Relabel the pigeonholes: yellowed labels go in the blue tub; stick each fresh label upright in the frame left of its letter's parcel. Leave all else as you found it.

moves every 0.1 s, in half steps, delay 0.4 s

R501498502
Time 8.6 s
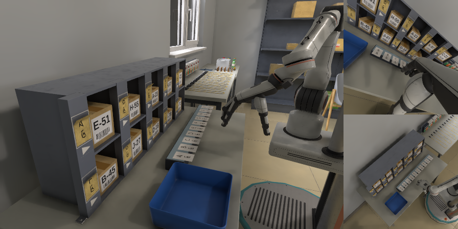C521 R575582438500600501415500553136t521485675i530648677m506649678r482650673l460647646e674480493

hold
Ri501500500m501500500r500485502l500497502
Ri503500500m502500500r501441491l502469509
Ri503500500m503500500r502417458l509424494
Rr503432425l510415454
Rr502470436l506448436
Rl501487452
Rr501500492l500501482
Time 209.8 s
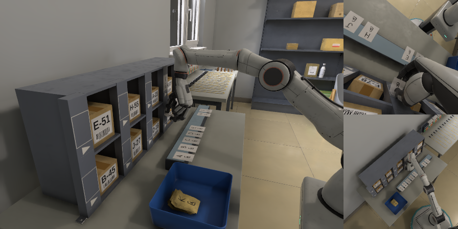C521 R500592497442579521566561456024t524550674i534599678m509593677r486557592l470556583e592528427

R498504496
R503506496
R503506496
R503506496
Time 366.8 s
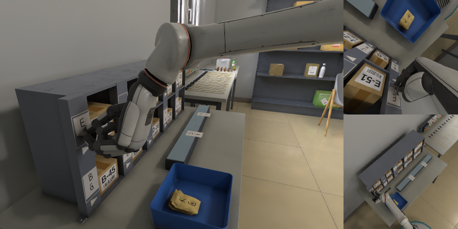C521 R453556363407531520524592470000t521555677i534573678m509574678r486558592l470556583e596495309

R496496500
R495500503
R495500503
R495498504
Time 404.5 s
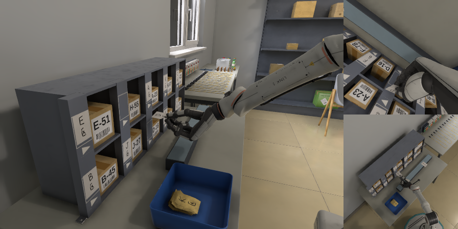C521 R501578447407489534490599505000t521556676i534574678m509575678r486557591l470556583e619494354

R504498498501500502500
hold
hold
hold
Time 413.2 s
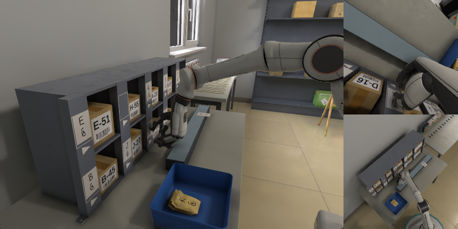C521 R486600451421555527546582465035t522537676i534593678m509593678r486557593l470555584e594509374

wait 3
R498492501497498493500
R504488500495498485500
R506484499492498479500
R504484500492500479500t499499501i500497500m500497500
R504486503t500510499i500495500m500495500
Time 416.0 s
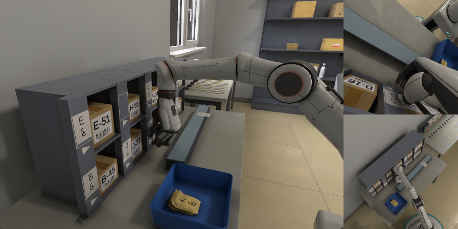C521 R484601446440578520567562458016t521548677i534585678m509585678r486557594l469555585e580522380

R491496509505498511500t500498501
R505508515503498505500
R531502518
R535498532t500495501
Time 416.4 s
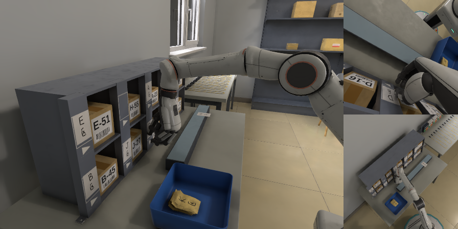C521 R484596446433571523560569460015t521548676i534585678m509585678r486557594l469555585e586515376

R522498541t500499500
R495500531
R479496512t500501500
R494472496
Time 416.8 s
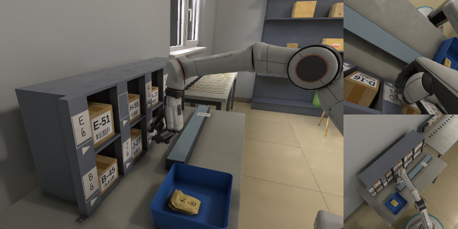C521 R486596450430568523558572462016t521548677i534585678m509585678r486557594l469555585e588514377

R514452491t499496501
R505464497t499495501
R486492502t500498500
R490506483t500500499
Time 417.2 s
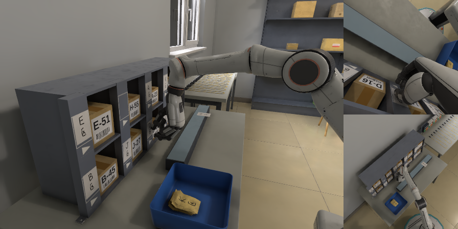C521 R485596455430568523558572462011t523552676i534585678m509585678r486557594l470555585e586517380

R501502462t499497501
R494498474t499497501
R483498497
R491500486t500501500
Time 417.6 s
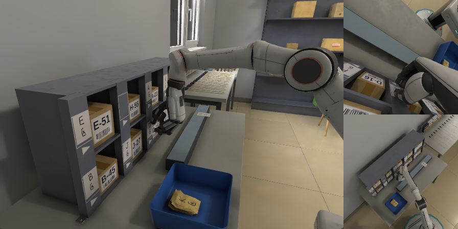C521 R485590454431568523558572462012t523552676i534585678m509585678r486557594l470555585e587516379

R502500463t499496501
R495498476
R485496501t500499500
R502496504
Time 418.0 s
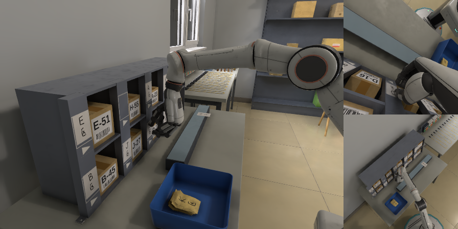C521 R484590450430568523558572462012t522552676i534585678m509585678r486557594l470555585e587514377

R528492493
R541484489t500497501
R542478495t500499500
R548484517500500500500
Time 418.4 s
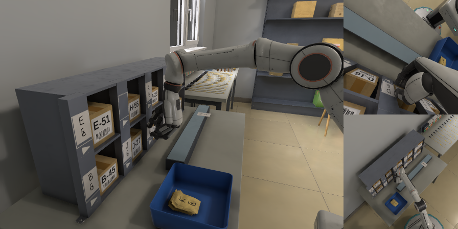C521 R482590446430568523558572462012t521552676i534585678m509585678r486557594l470555585e587514375

R557494539503498501500
R566502559504496503500
R571504568504494505500
R576506574504494505500
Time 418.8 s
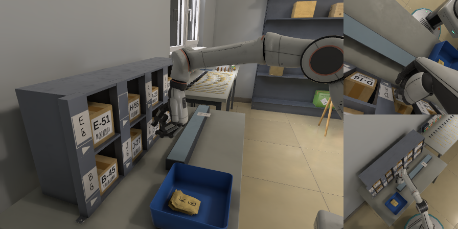C521 R490587445430567523557573462016t521548677i534585678m509585678r486557594l469555585e594508372

R573506574506496504500
R575506577507496505500
R575508573507494505500
R575508573506494504500
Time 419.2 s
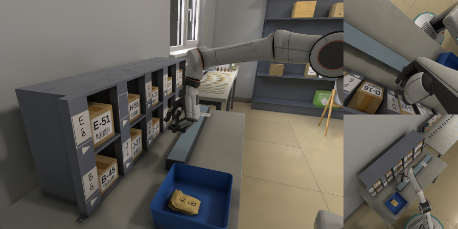C521 R504588459427565522556575466016t521548676i534585678m509585678r486557594l470555585e600507376

R573506574506496504500
R573504574509496505500
R576506574509496505500
R576506574506496504500
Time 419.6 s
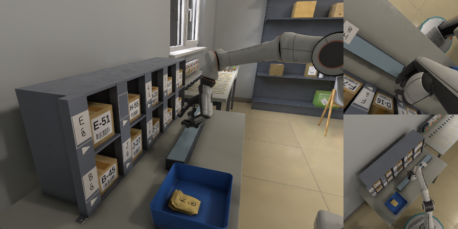C521 R520589476423560521555579472016t521548676i534585678m509585678r486557594l470555585e606508382

R574506575506496504500
R572506572507496505500
R572506572507496505500
R573504574507496505500
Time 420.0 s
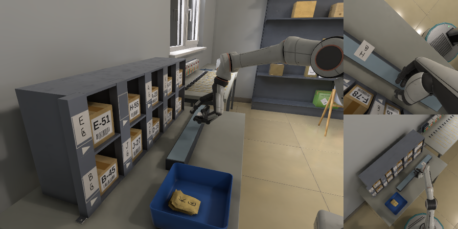C521 R536591493420556521552582478016t521548676i534585678m509585678r486557594l470555585e611512391

R573504574509496505500
R566504564507496505500
R557504555506496504500
R541502540505498502500
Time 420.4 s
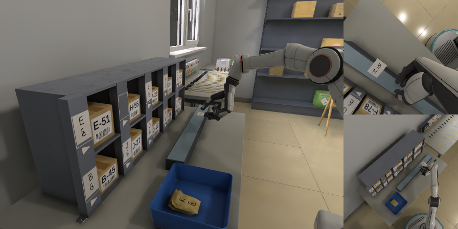C521 R551592510417553519550585483016t521548676i534585678m509585678r486557594l470555585e616520401

R526500525504500503500
R512498512
R504498505
hold
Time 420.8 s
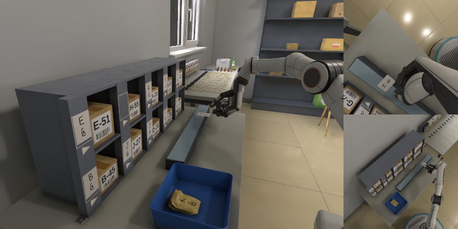C521 R564594525415549518548587489016t521548676i534585678m509585678r486557594l470555585e621530411

R501498497502500499500
hold
hold
hold
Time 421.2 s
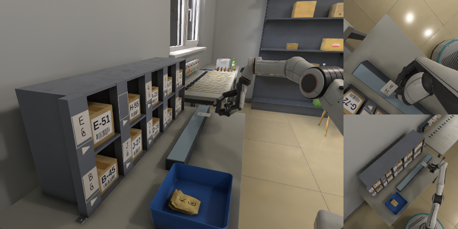C521 R567594528414548518547588489016t521548676i534585678m509585678r486557594l470555585e621532412

hold
R501496497
hold
R500496496
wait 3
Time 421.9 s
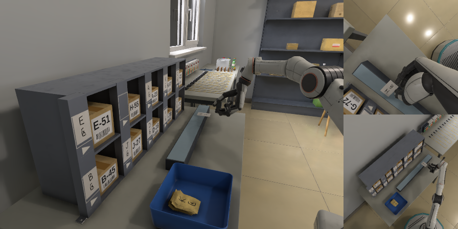C521 R567594527414548518547587490016t521548676i534585678m509585678r486557594l470555585e621531412

R497516499
R496534500
R492544502
R488542503
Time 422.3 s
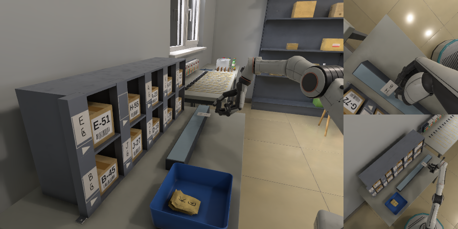C521 R567594527414548518547587490016t521548676i534585678m509585678r486557594l470555585e621531412

R482532504
R476520505t500503500i500497500m500497500
R474508506t500505500i500494500m500495500
R478504506m500494500
